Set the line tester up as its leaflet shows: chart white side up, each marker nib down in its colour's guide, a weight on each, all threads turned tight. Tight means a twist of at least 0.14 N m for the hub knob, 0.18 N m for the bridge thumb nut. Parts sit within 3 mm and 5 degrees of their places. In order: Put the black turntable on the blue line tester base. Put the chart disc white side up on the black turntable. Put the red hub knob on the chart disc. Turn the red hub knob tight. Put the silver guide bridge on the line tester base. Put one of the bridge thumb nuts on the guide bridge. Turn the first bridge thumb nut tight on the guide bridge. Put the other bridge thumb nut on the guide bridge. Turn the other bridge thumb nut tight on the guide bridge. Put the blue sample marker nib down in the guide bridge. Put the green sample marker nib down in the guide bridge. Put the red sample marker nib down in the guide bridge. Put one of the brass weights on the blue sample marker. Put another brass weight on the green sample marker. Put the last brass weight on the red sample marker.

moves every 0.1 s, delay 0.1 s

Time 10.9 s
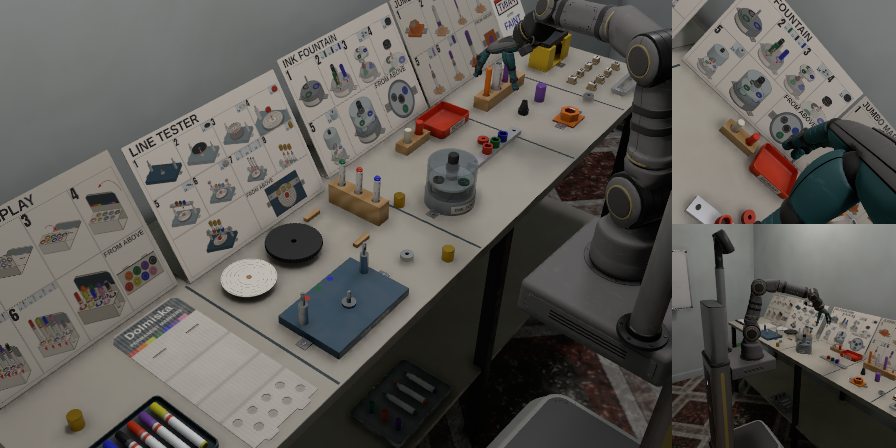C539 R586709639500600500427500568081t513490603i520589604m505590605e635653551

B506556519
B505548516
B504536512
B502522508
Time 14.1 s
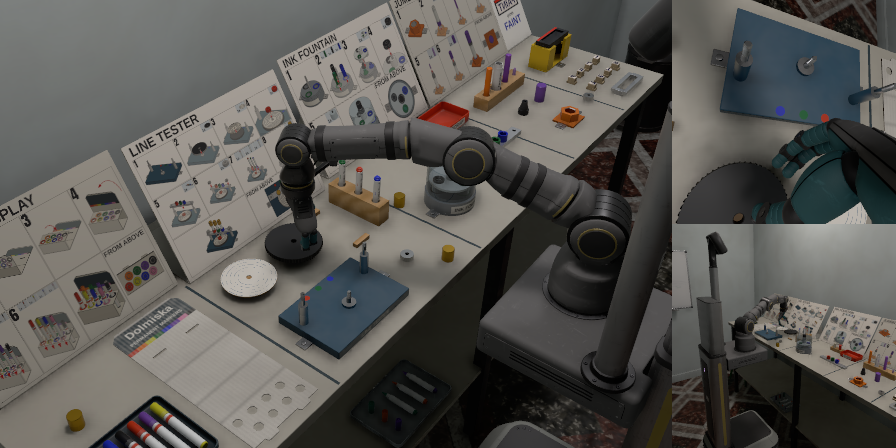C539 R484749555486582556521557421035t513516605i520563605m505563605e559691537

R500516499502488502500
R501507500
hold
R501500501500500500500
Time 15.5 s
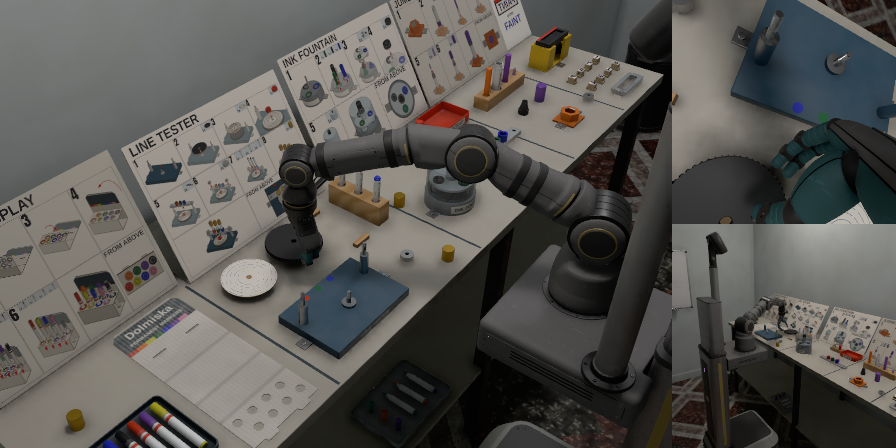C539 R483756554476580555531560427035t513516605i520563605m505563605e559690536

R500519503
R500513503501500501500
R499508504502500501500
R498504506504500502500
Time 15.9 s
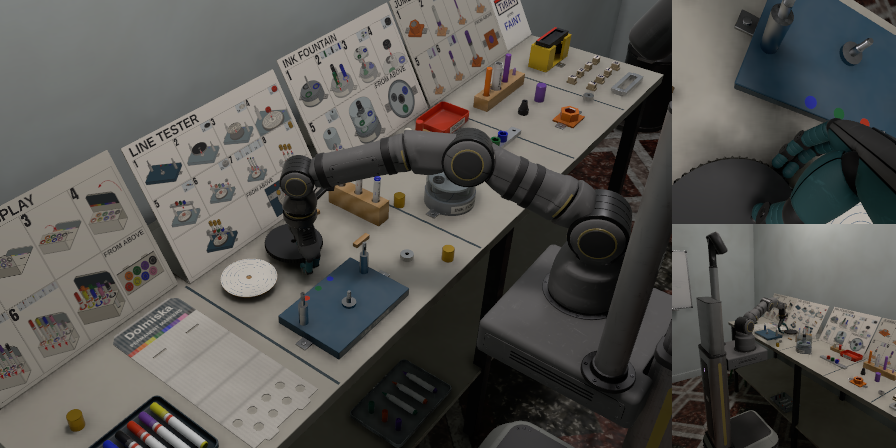C539 R483763555476579556531561427035t513516605i520563605m505563605e558692537

R497502509505499502500t500501500i500499500m500499500
R497500509506499503500t500505499i500498500
R498499508508500503500t500503500
R500498503511500505500t500504500i500498500m500499500
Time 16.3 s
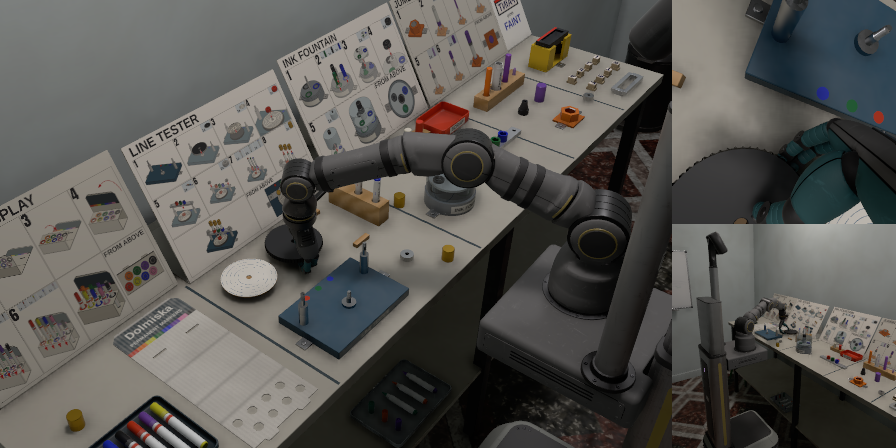C539 R481763558474575561530566431032t513518604i520562605m505562605e558692537

R501496499514500506500t501509498i500495499m500496499
R503495496516500507500t501518495i499491498m500492498
R503494495517500507500t501518494i499490497m500491497
R503495495517500508500t501517493i499491497m500491497
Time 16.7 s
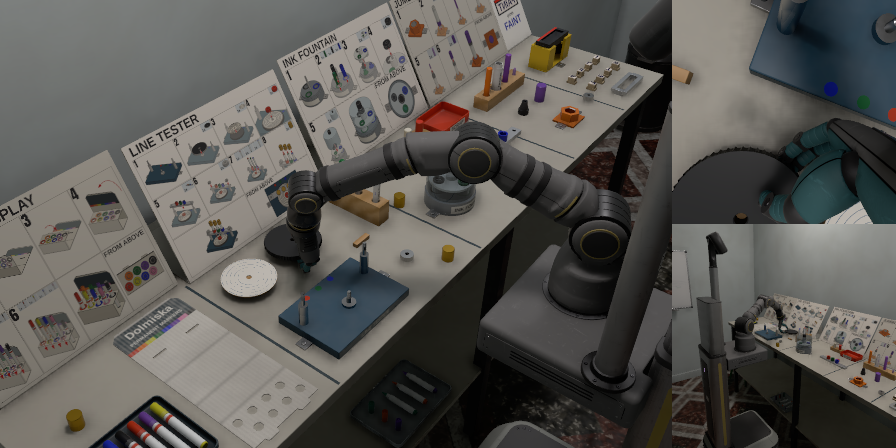C539 R482762558469562572524579444014t514530602i519556604m505557604e560687532

R502495495517500508500t501513495i499493498m500493498
R502496496518500507500
R502496497517500506500t502514495i499489498m499491498
R502497498512500504500t502515493i499488497m499491497
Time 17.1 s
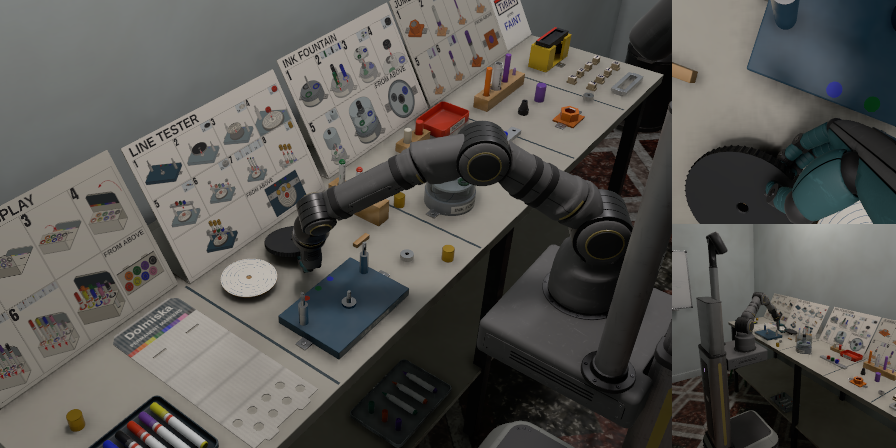C539 R482760556464542583517591462006t514535601i519553603m505553603e562682524

Rt502516493
Rt501516493m500492498
Rt501517492
Rt502520491i499489497m500492498
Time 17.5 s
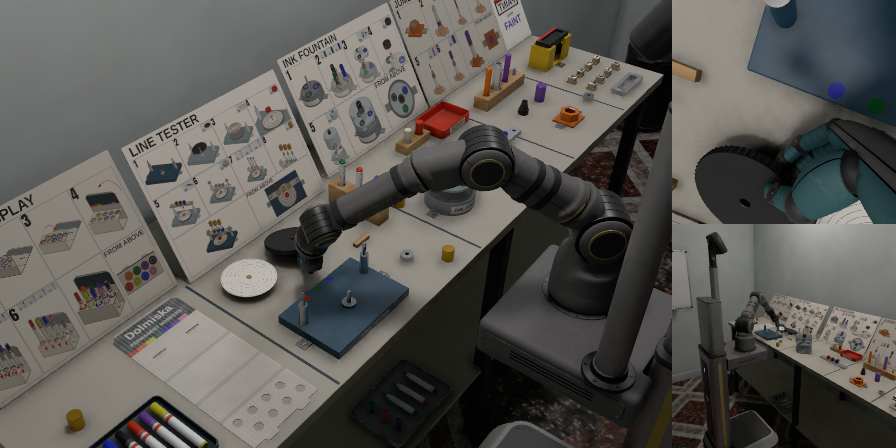C539 R482759556463534586514594469005t514533602i519551604m505551603e562681520

Rt502521489i499488496m500491496
Rt502522489
Ri498487495m499489496
hold
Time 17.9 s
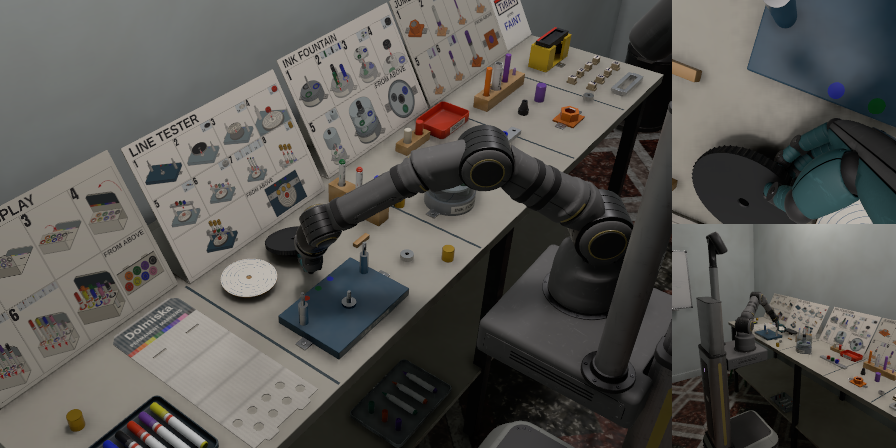C539 R482759556463534586514594469004t514534602i520550604m506551604e562681520

hold
R501493501
R502486500500500501500
R507477494501496501500
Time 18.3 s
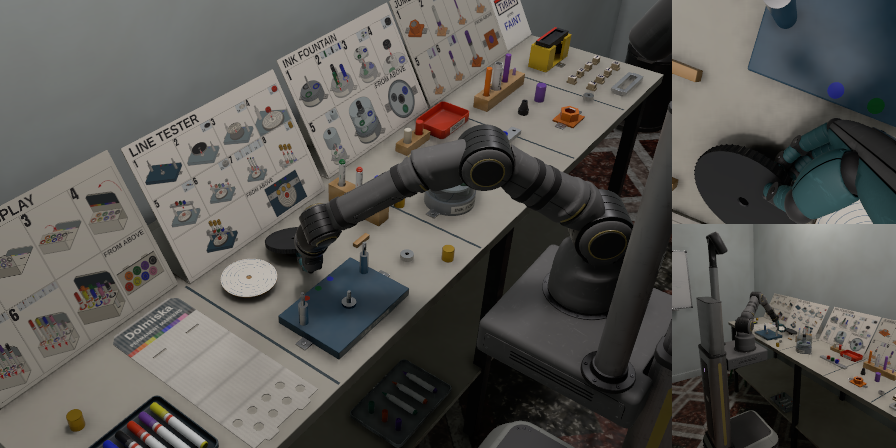C539 R482759556463534586514594469004t514533602i519550604m504550604e562681520

R514471486502492502500
R524470473504487502500
R532472463505484502500
R538478456505483502500
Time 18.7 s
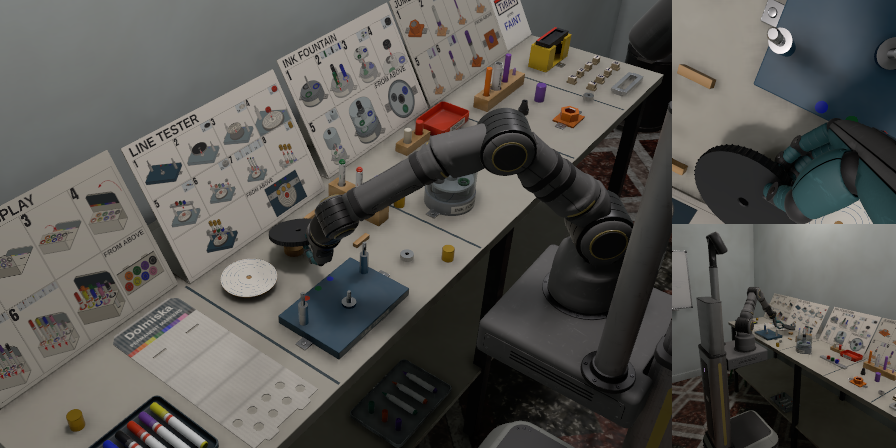C539 R487749550453531583515595473004t514533602i519550604m504550604e569672518

R540483454504483503500
R542489453504483503500
R542493452504483503500
R542500452504483503500
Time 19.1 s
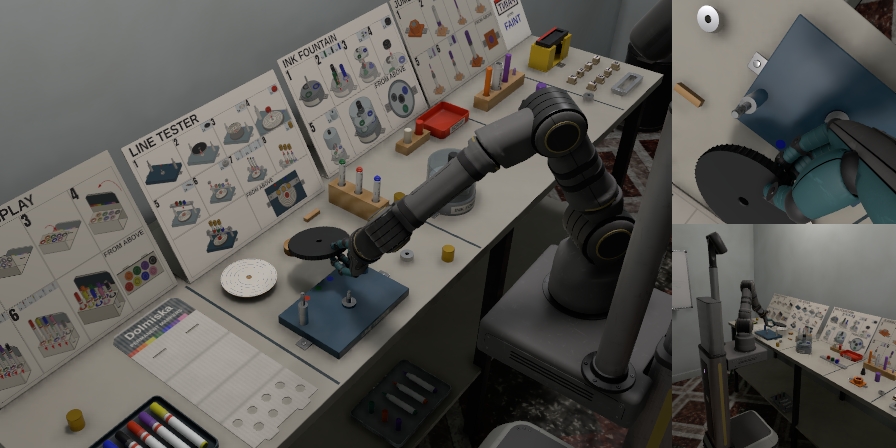C539 R501743533435525572517597482004t514533602i519550604m504550604e585660513

R539507454503483504500
R532515463503485503500t502523488m500491496
R523519475502488503500
R512518487501493502500
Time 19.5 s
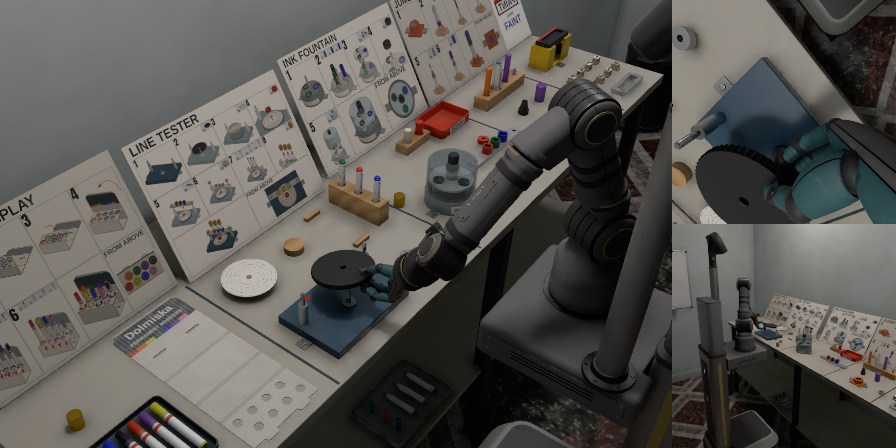C539 R514746517421519558515598489004t514533602i519550604m505550604e596655511

R505513495500496501500
hold
R501502501
hold
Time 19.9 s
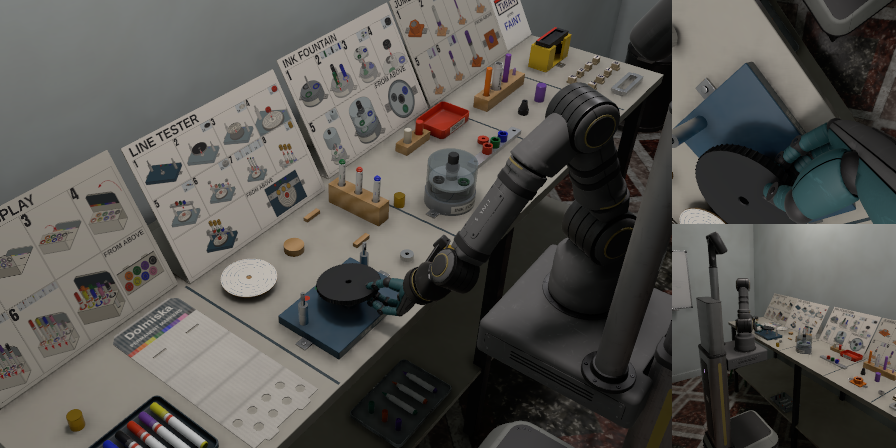C539 R516750514418518554515598490004t514533602i519550604m505550604e595656510

hold
hold
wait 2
R499499502
hold
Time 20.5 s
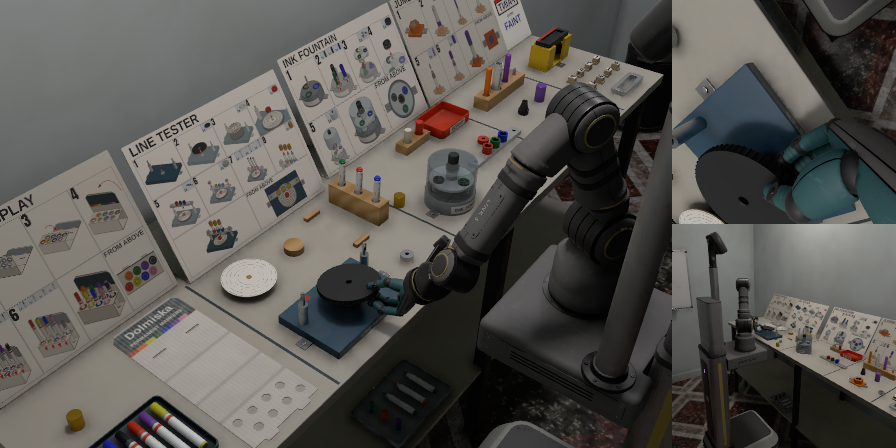C539 R516750514418518554515598490004t514533602i519550604m505550604e595656510

hold
hold
hold
R501503500503499499500
R501507499505499498500
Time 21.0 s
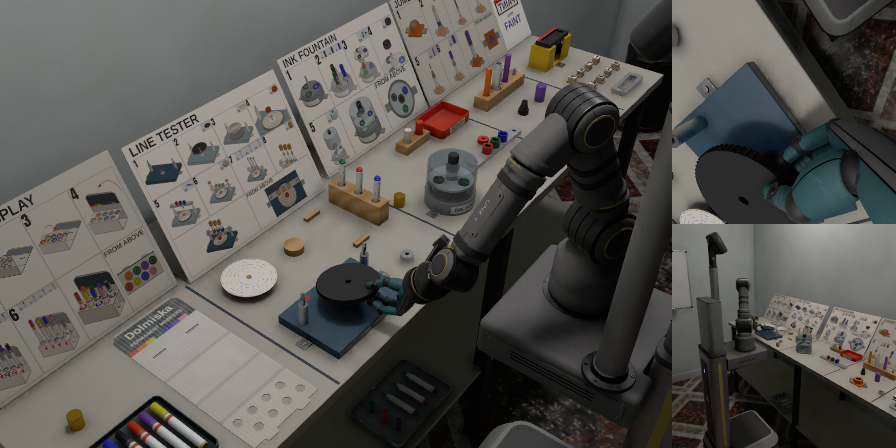C539 R516750515418518554515598490004t514533602i519550604m505550604e595656510

R501509499
R500509500
R500509501
R500508501
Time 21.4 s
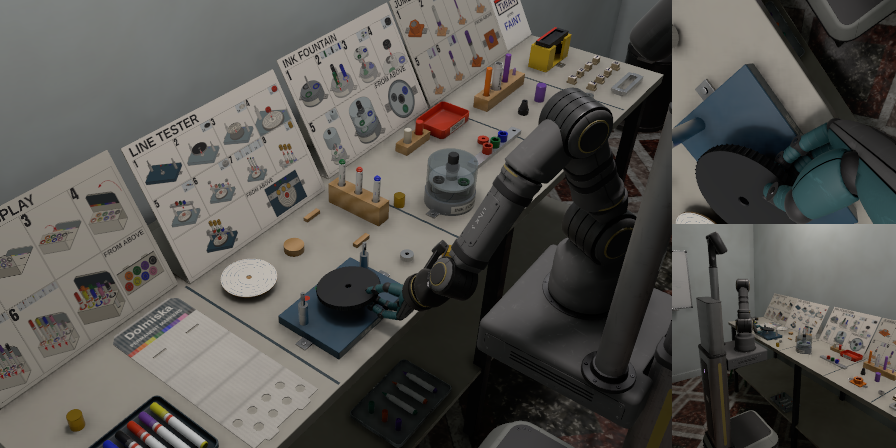C539 R516753514418517554517598495004t514533602i519550604m505550604e592657508

R500507501t501524488i499488496
R501505501t501518492i499491497m500493497
R501504501498500498500t500506498i499497499m500498499
R500502501496500497500t500500499i499500500m499500500
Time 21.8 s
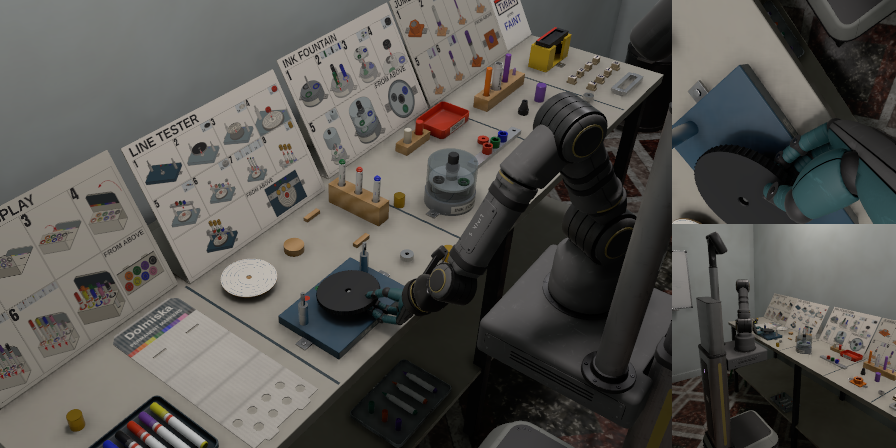C539 R516756514418517554517598495004t514533603i520550605m505550604e590659507

R500501501493500493500t500499500i500501500m500501500
R500500502491501490500t500501499m500499500
R500499502489501487500t500501500i500501500m501500500
R499499502488501486500t500498500i500503500m500503500
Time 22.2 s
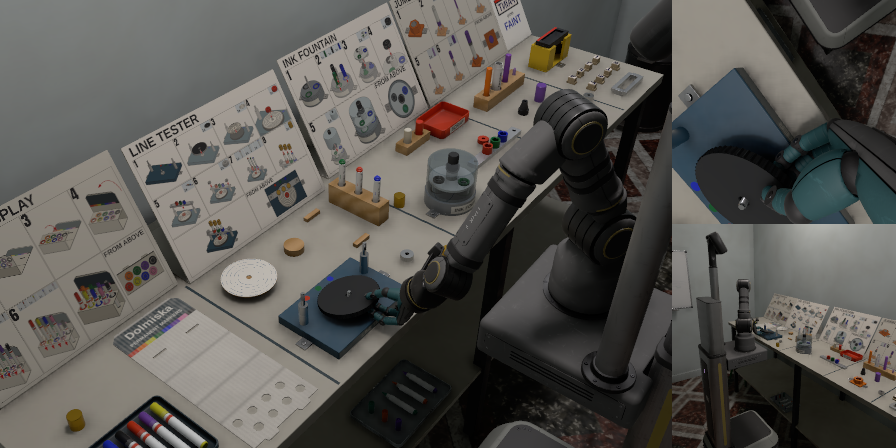C539 R516757514420527553524596488008t514531603i519552605m505551604e590658509

R500499501489500487500t500490501i500508500m500508500
R501500500490500489500t500492501i500506500m500505500
R503499499492500491500t499491501i500507500m500508500
R505500498494500493500i500503500m500508500
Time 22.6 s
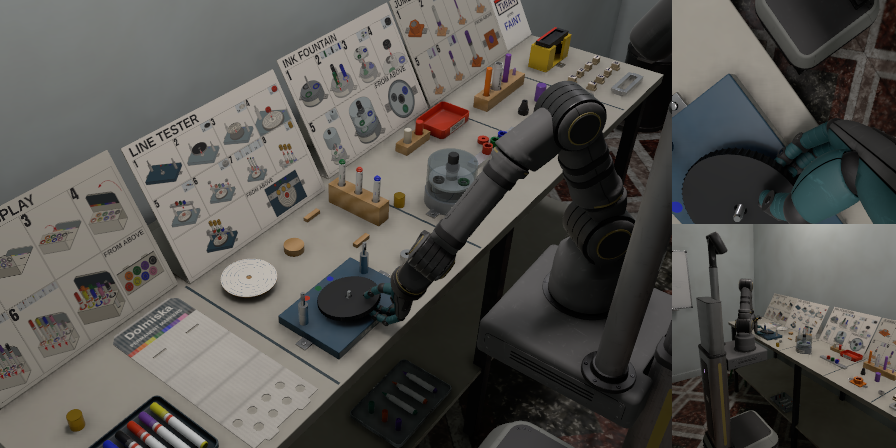C539 R516758514426546549539589476020t514525604i519558605m505556604e591657513

R506500497i501500500
R507500496t500498500m501502500
R508498495499500499500m500497500
R508497496499500498500
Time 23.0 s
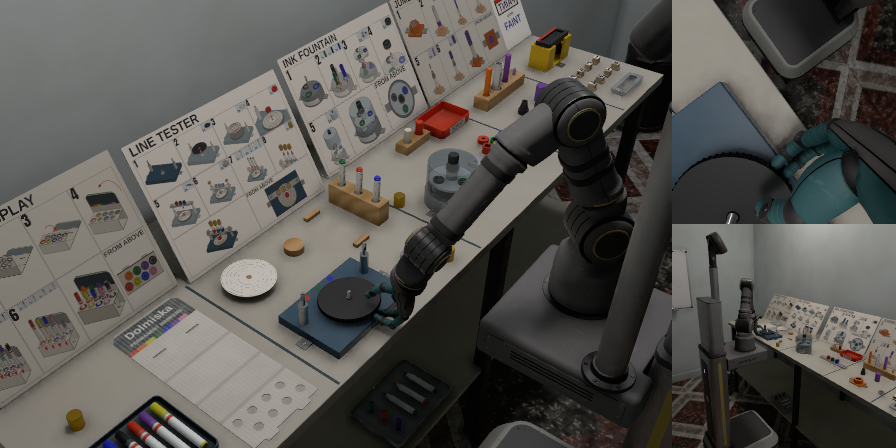C539 R518758513429552547544585471029t513520604i520560605m505564605e592657515

R506495497498500497500
R504493499497500496500m500498501
hold
hold
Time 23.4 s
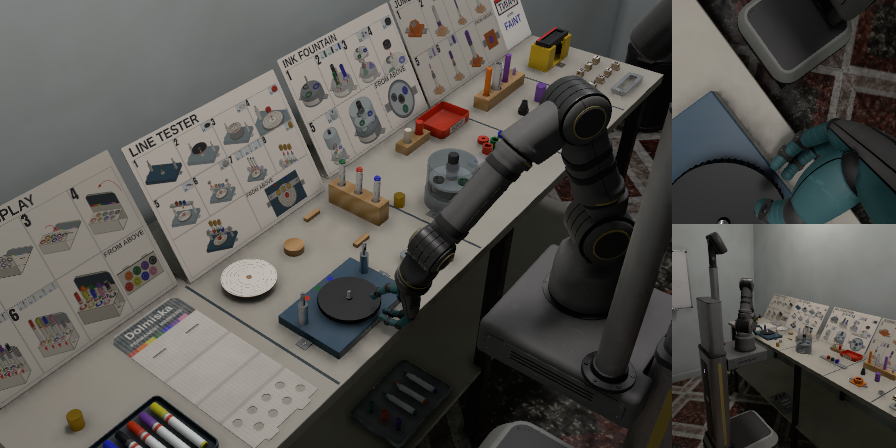C539 R521757511430556545547583470028t513520604i520559605m505560605e593656515

R500499501
hold
hold
R500489502497500495500
R498479503494500491500t500501501i500498501m500498500
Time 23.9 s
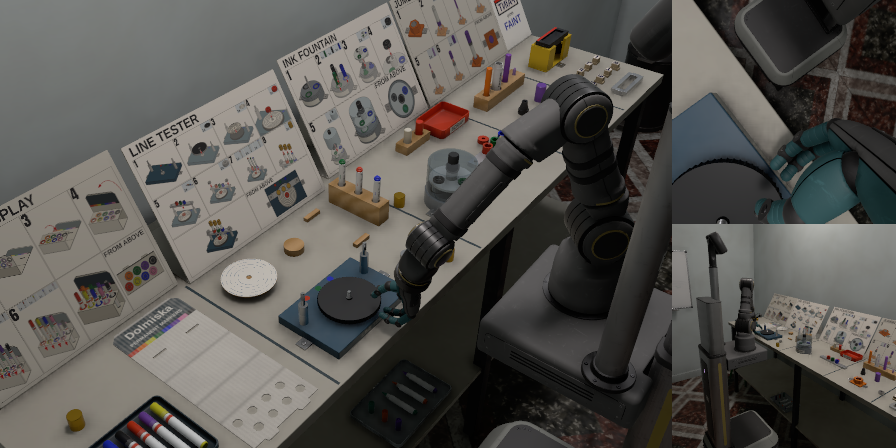C539 R521756511431557545548582469027t513519604i520559605m505560606e594656516

R488473507494498491500t500502500i499500500m500498499
R475474513496496494500t501508498i499496499m500495498
R460479521497495495500t500501500i500499500m500499500
R449484527497494496500e468514508
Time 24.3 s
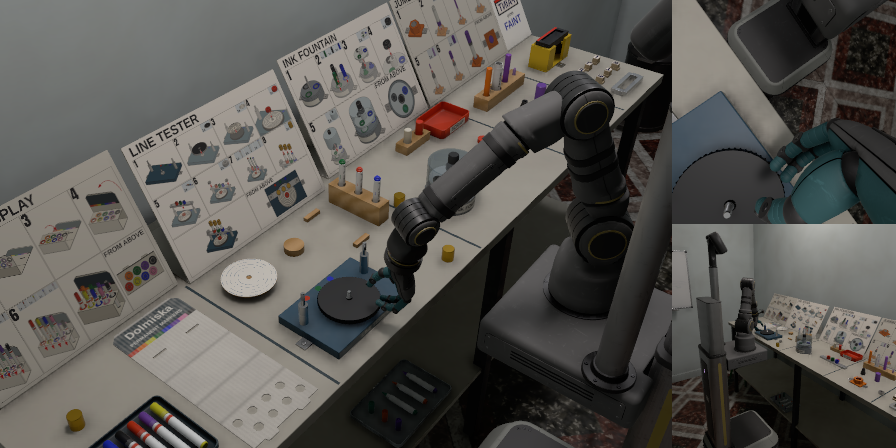C539 R517748513436566540556575465023t513522604i520558605m505557605e594655518

R443490531497493496500
R441494531498492497500m500501500
R441499532498493497500
R441504532498493496500
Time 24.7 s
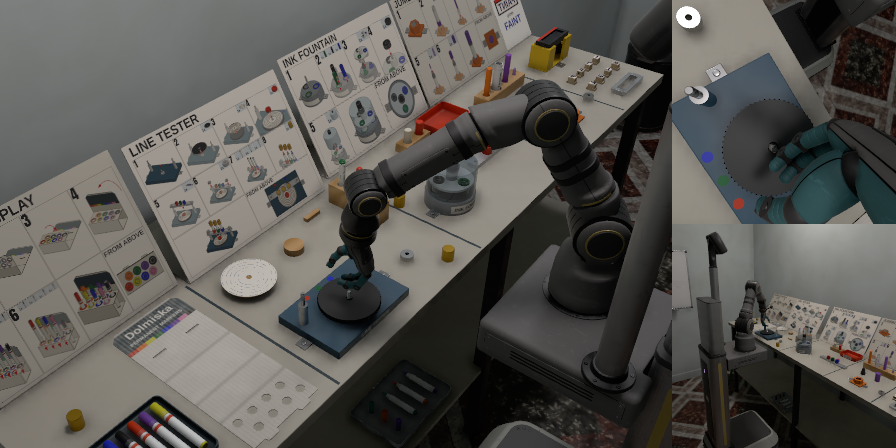C539 R498744522437571532563571468024t513521604i520557605m505557605e581662522

R442512531498493496500
R445519529499493497500
R458525523499494498500
R473527516499495498500
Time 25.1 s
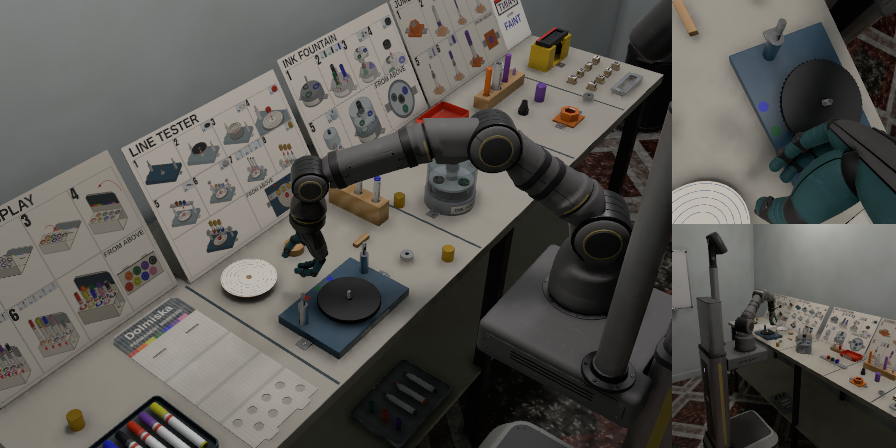C539 R477748532439575525569566471024t513521605i520557605m505558605e563680527

R487522509
R495515504500498500500
hold
hold
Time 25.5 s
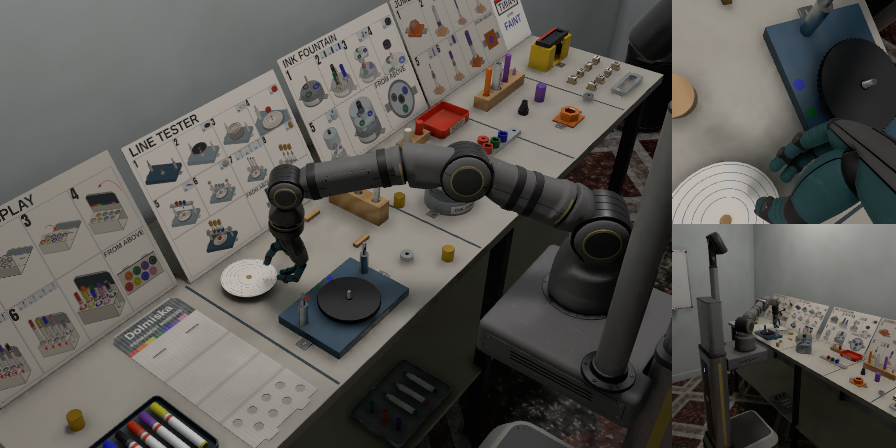C539 R470756536440577521572564474024t513521605i520557605m505558605e556693528

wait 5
R501499500
hold
hold
hold
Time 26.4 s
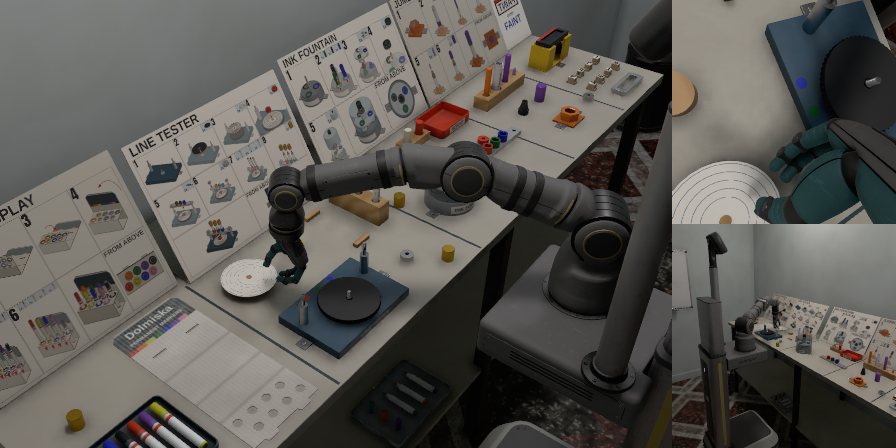C539 R470756536439576521572564475024t513521605i520557605m505558605e556693528

R500508501
R499515501
R498520502
R498517502
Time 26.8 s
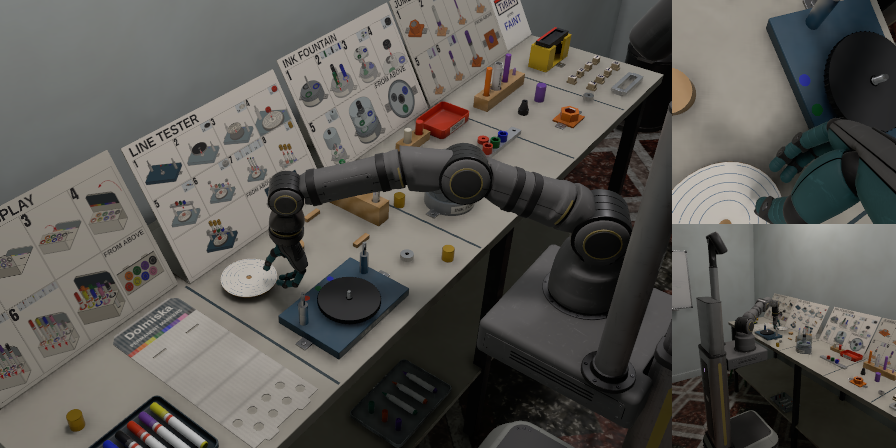C539 R470760536439576521572564475024t513521605i520557605m505558605e556694528

R498512502
R497508502500500501500
R495504503501500503500
R492502504502500504500
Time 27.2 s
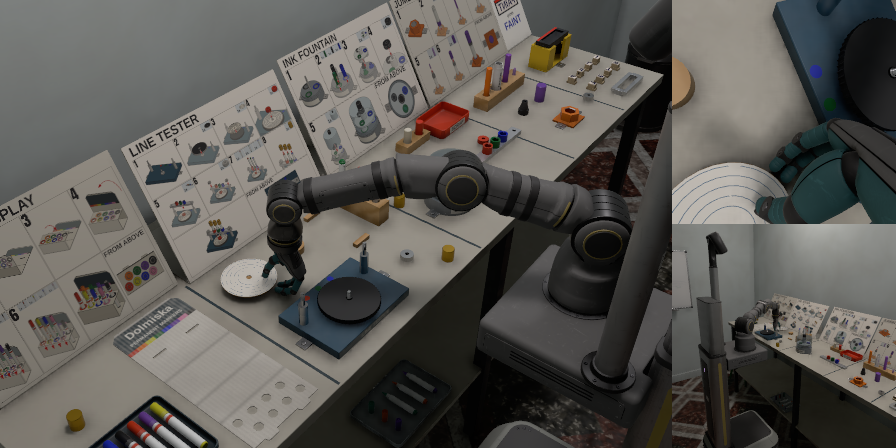C539 R468764536439576521572565475024t513521605i520557605m505558605e554698528

R492500504502500505500
R493500503502500506500t500502500i500498500m500498500
R497499502503500509500t500505499i499497499m500499500
R501497501505500513500t500510498i499495499m500497499
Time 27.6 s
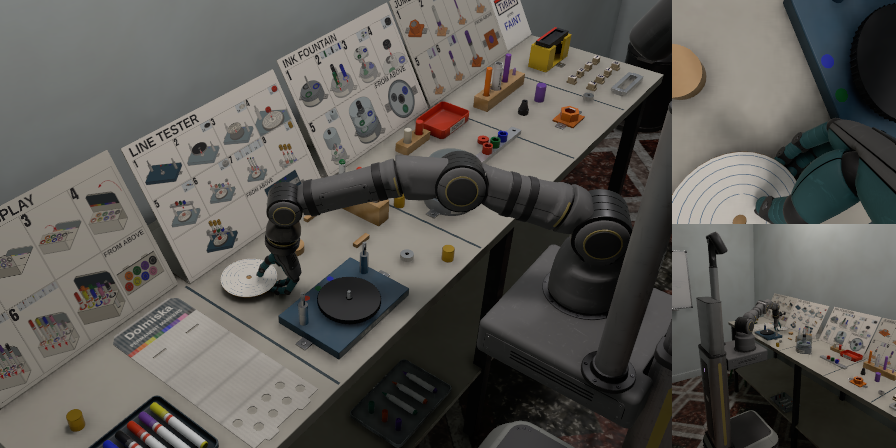C539 R466764537434572523568570476022t513522605i520557605m505556605e554698528

R505496500506500516500t501515496i499492498m500495498
R506495499506500517500t501513496m500495498
R506496498506500517500t501512496i499493498m500494498
R505496499506500517500t499492503i501503501m500502502
